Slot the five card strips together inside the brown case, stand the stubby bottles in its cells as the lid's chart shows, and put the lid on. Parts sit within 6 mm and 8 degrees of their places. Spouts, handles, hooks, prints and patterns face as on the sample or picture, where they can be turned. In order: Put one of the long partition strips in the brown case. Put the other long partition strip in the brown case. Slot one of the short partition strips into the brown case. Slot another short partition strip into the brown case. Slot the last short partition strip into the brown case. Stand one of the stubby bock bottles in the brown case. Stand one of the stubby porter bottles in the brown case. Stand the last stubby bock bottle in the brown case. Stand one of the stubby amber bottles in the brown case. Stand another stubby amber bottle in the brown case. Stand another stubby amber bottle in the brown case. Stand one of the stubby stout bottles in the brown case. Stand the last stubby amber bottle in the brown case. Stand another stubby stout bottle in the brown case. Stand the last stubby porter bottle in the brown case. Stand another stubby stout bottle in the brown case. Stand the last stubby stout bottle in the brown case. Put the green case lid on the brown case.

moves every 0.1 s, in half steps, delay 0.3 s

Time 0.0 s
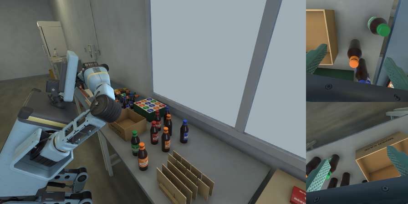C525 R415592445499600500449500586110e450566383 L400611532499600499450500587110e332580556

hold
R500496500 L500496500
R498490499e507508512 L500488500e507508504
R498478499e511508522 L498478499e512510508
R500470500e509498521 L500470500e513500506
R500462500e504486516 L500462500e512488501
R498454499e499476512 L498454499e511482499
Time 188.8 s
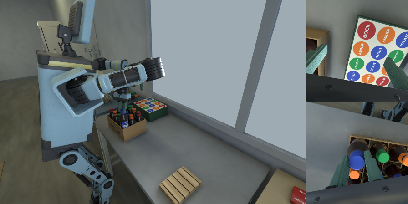C525 R444617463491598483411500547029e499537420 L456616559500600500579500561110e382554577

R501526498500500500518
R500512500
hold
hold
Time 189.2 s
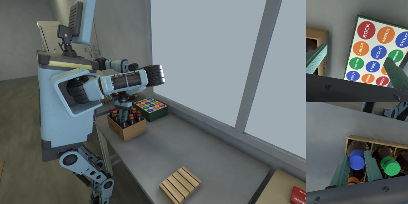C525 R444630463491598483412500547029e499545423 L456616559500600500579500561110e382554577

hold
hold
hold
R500488500 L502502509
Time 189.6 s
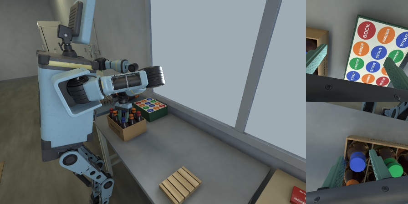C525 R444632463491598483412500547047e499546424 L456616559500600500579500561110e382554577

R502474501 L504506522
R501450502500496500500 L509514544
R505434505500492500540 L514518562
R520438520501486498540 L518522578
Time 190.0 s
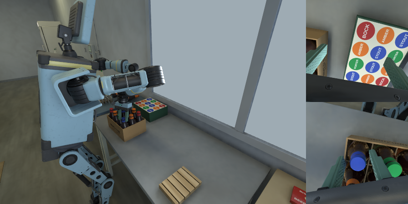C525 R444630463491598483411500547047e499546423 L457616560500600500579500561110e382554577

R540456536502480499540 L518526586
R558480553502474499540e497488503 L517526583
R571500565505470497529e496498514 L516520573
R573510567505466497500e497508518 L512514549
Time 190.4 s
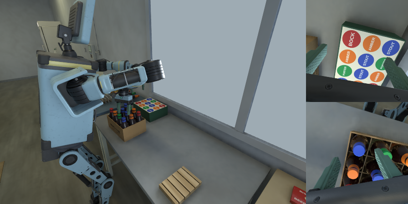C525 R447618466493598484408500539074e499538421 L460621574500600499579500561110e383557576

R571512565504464499500e499514520 L507512529502500501500
R570510564506466500500e497512520 L505502514
R566512561507466498500
R566510561507464498500
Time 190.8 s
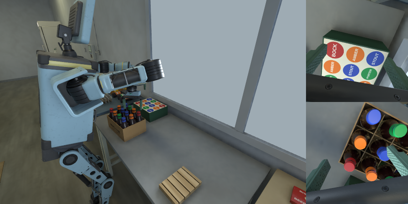C525 R462617480497599486401500517110e498538423 L462625587500600499579500561110e387560573

R566512561506464500500
R564510561506466500500
R566508561506466500500e491516533
R566510563506464500500e488518538
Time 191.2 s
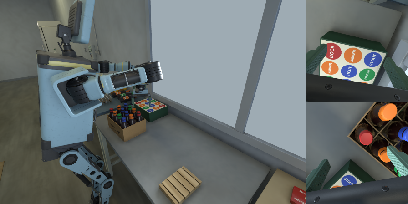C525 R476620494500600490400500491110e497541428 L463625589500600500579500561110e388560573

R567512566506464502500e485524541
R571512567506466502500e481528549
R572512569506466502500
R569510566504470501500
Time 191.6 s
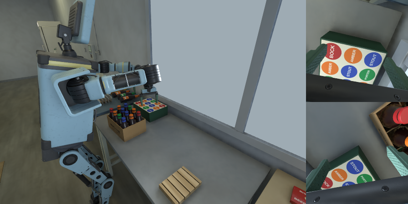C525 R490622507501600495406500466110e495546435 L463625589500600500579500561110e388560573

R559508557504476501500
R540506542504484501500
R524504525502490499500
R511502511
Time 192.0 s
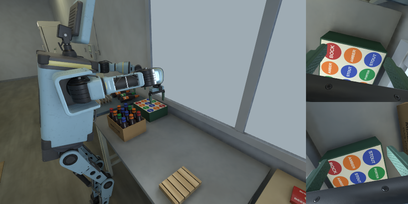C525 R505624522500600498417499445110e490553447 L463625589500600500579500561110e388560573

hold
R502500501
R502500501500500500500
hold
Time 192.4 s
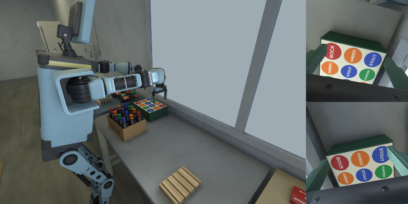C525 R510625526500600500420500440110e484557455 L463625589500600500579500561110e388560573

hold
R498504499 L500502500
R496520499499500502500e509534496 L498520499498500501500e498536506
R496544499497500503500e523576490 L497544497e496580514
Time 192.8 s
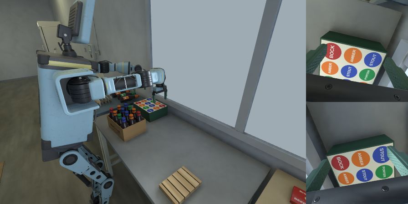C525 R510625527500600500420500439110e484557455 L463625589500600500579500561110e388560573

R499562498e530604487 L496564499499500504500e495608519
R502554501e529604485 L499554504e495604517
R503538503e522590489 L501538502e496588514
R500536500e516584494 L500534500501500498500e497582510
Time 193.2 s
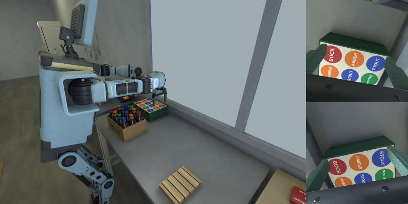C525 R509633526498600498421497439110e486565454 L462632588498600499580502561110e388568574

R501526502502500499500e512578495 L501528502e498578506
R503516503503500497500e509572496 L501518504501500498500e501570504
R503502503e502552501 L501502502502500499500e504548501
Re497522503 L502494501e502520499
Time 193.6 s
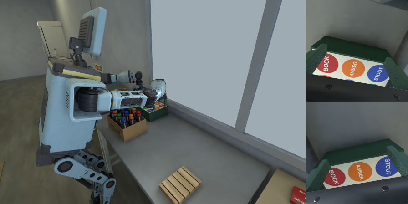C525 R510642526498600499421498439110e491586452 L462641588499600499580502560110e387589577

hold
L500504500500500500500
hold
L500504500
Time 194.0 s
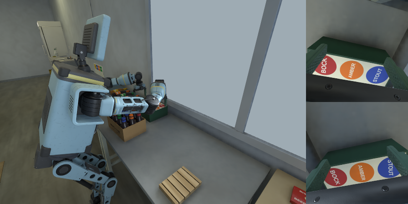C525 R510642527500600500421500439110e492597452 L463642589500600500580500560110e388599577

R500508500 L501510498
R500520500500502500500 L501522496
R500538500 L503542497
R499552502 L505560497
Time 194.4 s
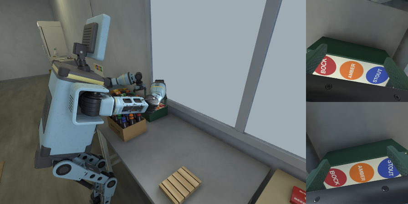C525 R510642527500600500421500439110e492597452 L463642589500600500580500561110e388599577

R498556501 L503562497
R498546501 L501554498
R497530505 L503536497
R494516509 L507520489
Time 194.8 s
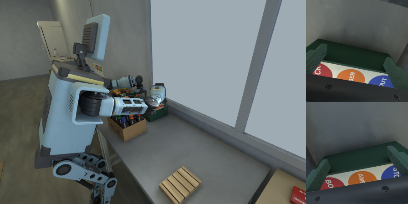C525 R510651527500600500420500440110e490600452 L463652588500600500580500560110e388602576

R491508512 L509508488
R491504512 L509504488
R491504512 L509504488
hold
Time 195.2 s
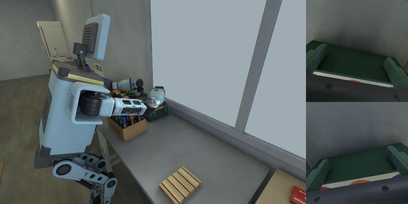C525 R509657528500600500420500440110e488602454 L464659587500600500580500560110e388606574

hold
R491494512 L509494488
R491482512 L509482488
R489458511 L509458488
R487436511 L508436486
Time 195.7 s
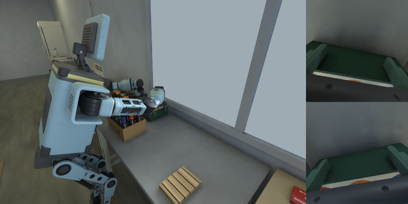C525 R509657528500600499420500440110e488602455 L464659587500600500580500560110e389606573

R486414507 L505414481
R482400504502500501500 L502400476498498499500
R478392496 L496392470e499450518
R470390488e522450487 L488390459498498499500e493434527
